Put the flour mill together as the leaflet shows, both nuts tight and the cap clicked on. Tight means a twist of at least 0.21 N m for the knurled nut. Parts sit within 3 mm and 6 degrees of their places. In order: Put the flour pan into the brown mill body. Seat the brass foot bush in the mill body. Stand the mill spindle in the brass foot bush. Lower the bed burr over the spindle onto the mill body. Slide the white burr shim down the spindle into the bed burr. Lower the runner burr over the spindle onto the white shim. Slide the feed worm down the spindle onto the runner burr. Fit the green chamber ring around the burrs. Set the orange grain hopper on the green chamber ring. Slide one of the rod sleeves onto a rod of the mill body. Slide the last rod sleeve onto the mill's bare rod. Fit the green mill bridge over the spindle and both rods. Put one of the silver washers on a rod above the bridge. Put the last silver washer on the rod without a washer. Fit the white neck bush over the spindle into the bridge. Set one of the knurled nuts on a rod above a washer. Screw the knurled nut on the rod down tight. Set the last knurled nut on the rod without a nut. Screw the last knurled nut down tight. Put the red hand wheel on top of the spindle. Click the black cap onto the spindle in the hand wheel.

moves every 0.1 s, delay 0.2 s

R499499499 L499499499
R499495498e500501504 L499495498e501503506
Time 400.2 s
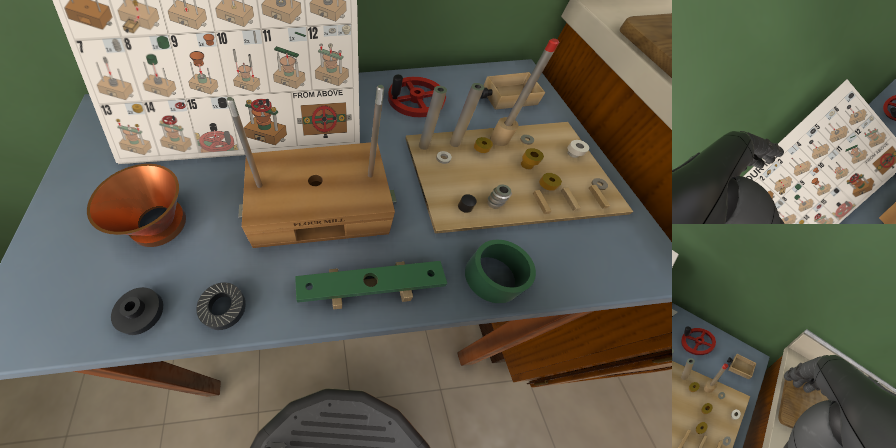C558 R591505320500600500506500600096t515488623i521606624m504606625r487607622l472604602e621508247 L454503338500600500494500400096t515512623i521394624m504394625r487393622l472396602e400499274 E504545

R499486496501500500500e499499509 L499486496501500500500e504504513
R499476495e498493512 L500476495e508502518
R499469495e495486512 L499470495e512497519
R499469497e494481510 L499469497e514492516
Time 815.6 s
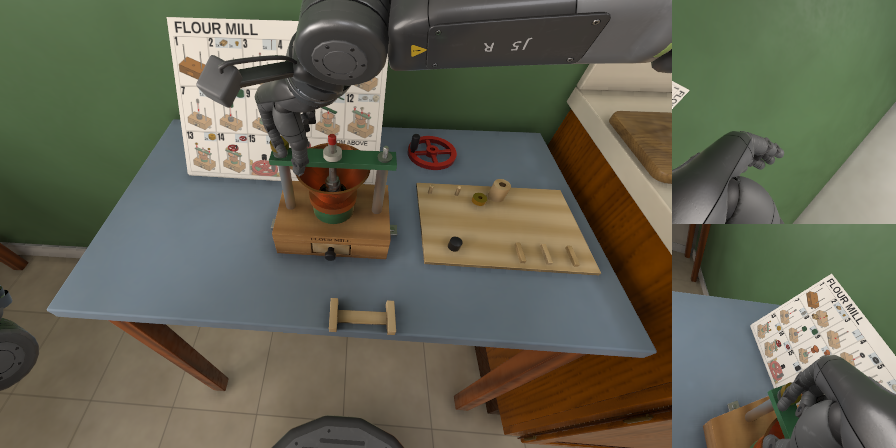C552 R482572336499600500442500581017t515522625i516563624m507544574r490540566l479539559e573515296 L394542300500400500520500402096t515511623i521396625m504395625r488395622l472397603e379591204 E504545

R497501513i499511501e492501502
R500500514i498512502
R505500514i498510501
R509500514i498507501
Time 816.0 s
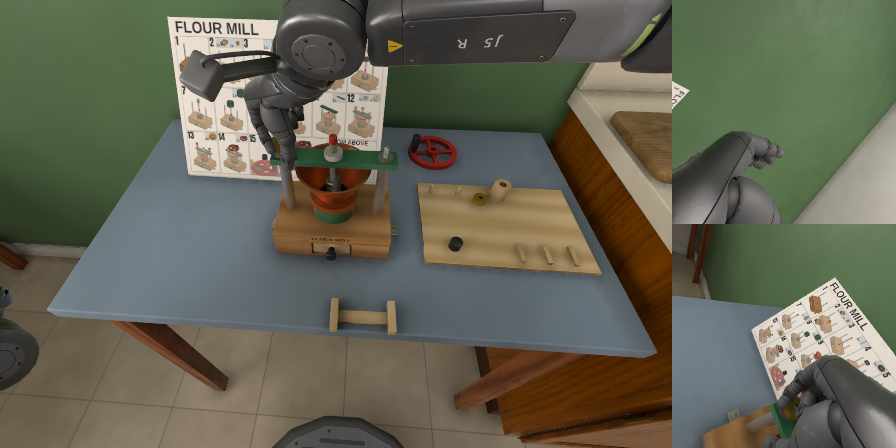C552 R479572338499600500441500581018t515522625i517567624m507544574r490540566l479539559e571515297 L394542300500400500520500402096t515511623i521396625m504395625r488395622l472397603e379591204 E504545

R512500511i498503500
R512499506i499499500
R512498501i500495500
R511499497
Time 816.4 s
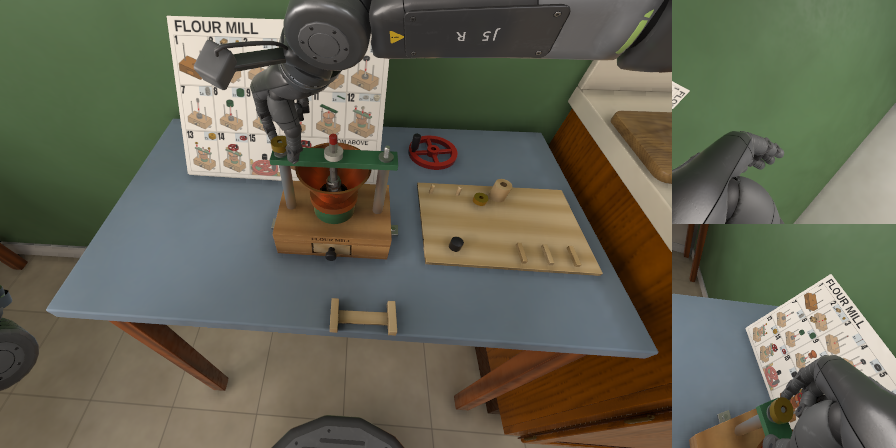C552 R482572343499600500441500581024t515522625i514578626m507544574r490540566l479539559e572516297 L395542300500400500520500402096t515511623i521396625m504395625r488395622l472397603e379591203 E504545

R511499494i501496500
R509499491i501496499
R507499488i501494499
R503499486i501492499
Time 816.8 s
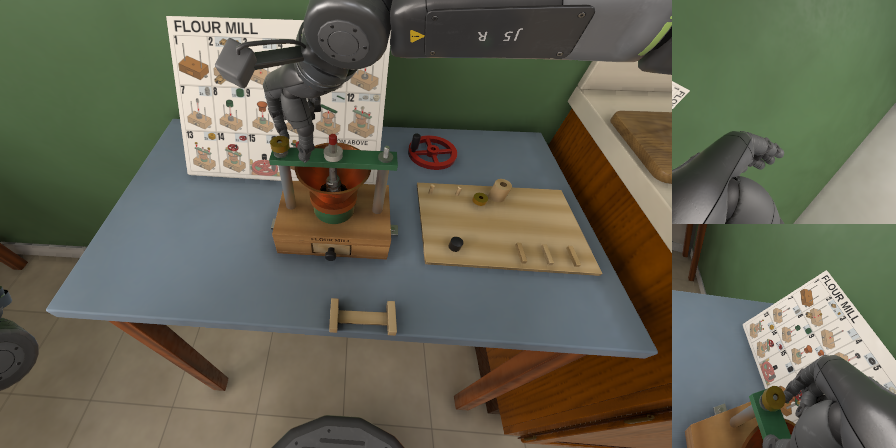C552 R486572342499600500441500581024t515522625i514577626m507544574r490540566l479539559e576516296 L394542300500400500520500402096t515511623i521396625m504395625r488395622l472397603e379591203 E504545

R498499485i501492499
R493499485i502491499
R488500486
R484500490
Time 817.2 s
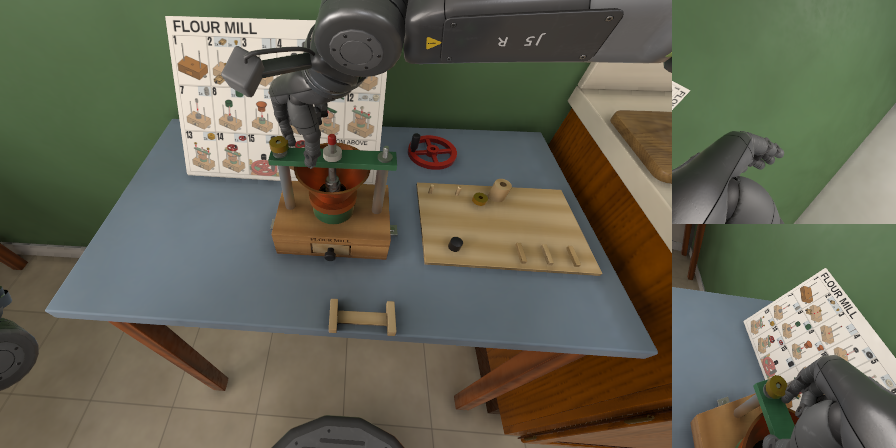C552 R487572339499600500442499582023t515522625i514574625m507544574r490540566l479539559e577515295 L394542300500400500520500402096t515511623i521396625m504395625r488395622l472397603e379591203 E504545

R485500497i501503501
R487500503i501505501
R490500507i500507502
R493501510i499509502
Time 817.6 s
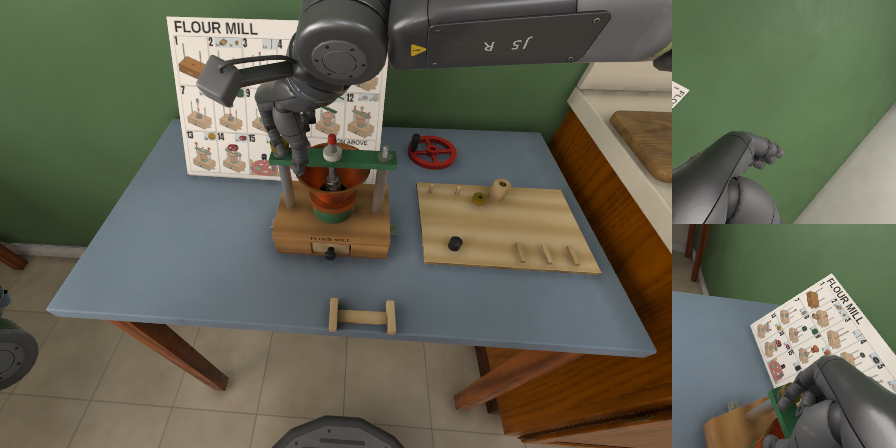C552 R483572336499600500442499581017t515522625i516563624m507544574r490540566l479539559e574514296 L394542300500400500520500402096t515511623i521396625m504395625r488395622l472397603e379591204 E504545

R497501512i499511502
R500501514i498512501
R505500514i498510501
R509500514i498507500
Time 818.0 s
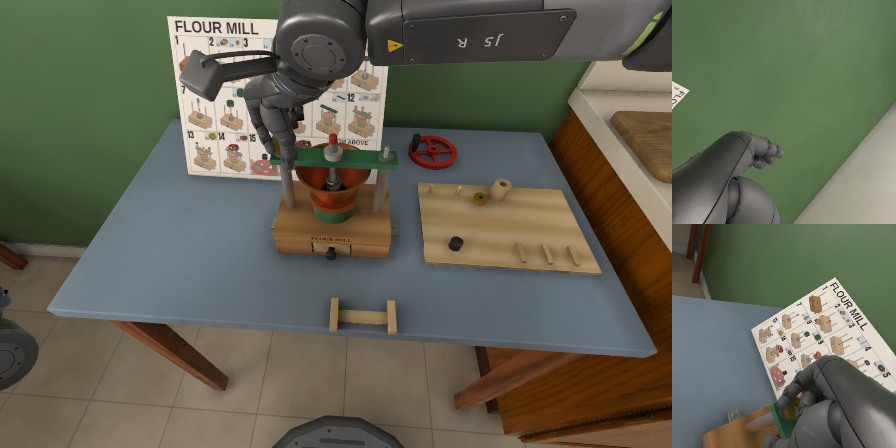C552 R479572338499600500441500581019t515522625i517567625m507544574r490540566l479539559e570515297 L394542300500400500520500402096t515511623i521396625m504395625r488395622l472397603e379591204 E504545

R512499510i498503500
R512499505i499498500
R512499501i500495500
R512499497
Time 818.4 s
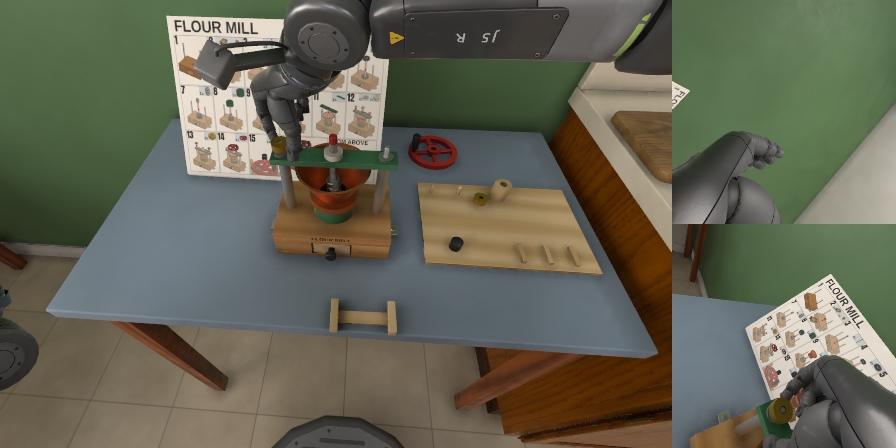C552 R482572342499600500441500581024t515522625i514578626m507544574r490540566l479539559e572517297 L395542300500400500520500402096t515511623i521396625m504395625r488395622l472397603e379591203 E504545

R511500494i501496500
R509499491i501495499
R506499488i501494499e506493495
R502499486i501494499
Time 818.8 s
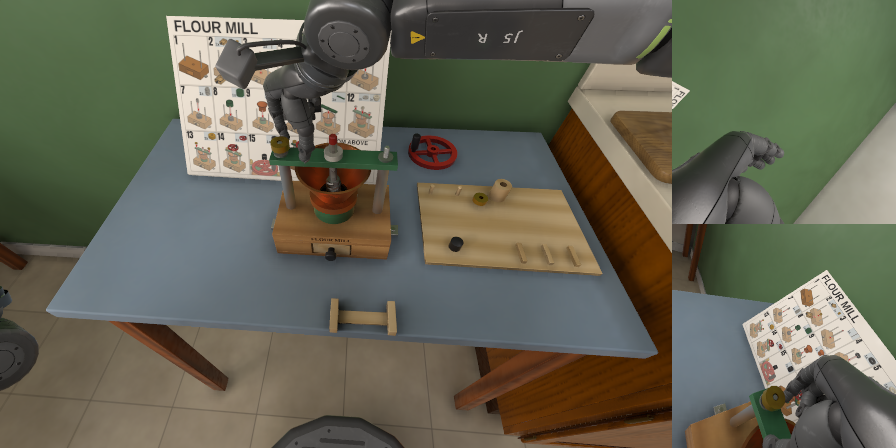C552 R486572342499600500442500581023t515522625i514576626m507544574r490540566l479539559e576517296 L394542300500400500520500402096t515511623i521396625m504395625r488395622l472397603e379591203 E504545

R497499485i501494499
R493499485i502493499
R488499486
R484499490
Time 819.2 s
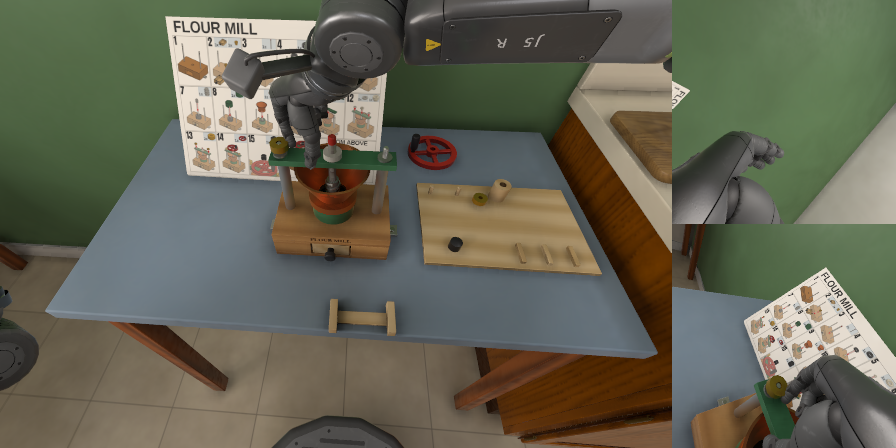C552 R487572339500600500442500582022t515522625i514574625m507544574r490540566l479539559e577515295 L394542300500400500520500402096t515511623i521396625m504395625r488395622l472397603e379591203 E504545

R484500497i501503501
R487501503i500506502
R490501507i500507502
R493501509i499509502
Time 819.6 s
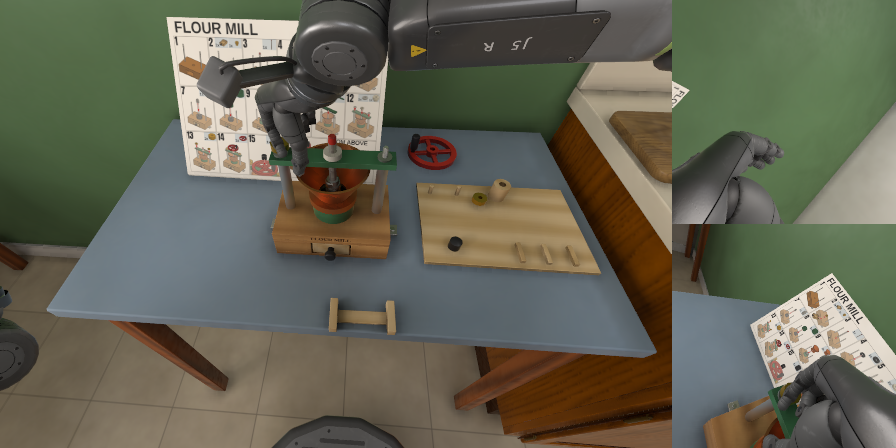C552 R482572336499600500442500581017t515522625i516564624m507544574r490540566l479539559e573514296 L394542300500400500520500402096t515511623i521396625m504395625r488395622l472397603e379591204 E504545

R496500508i499510502
R499500506i498511501
Ri498509501
Ri498507500
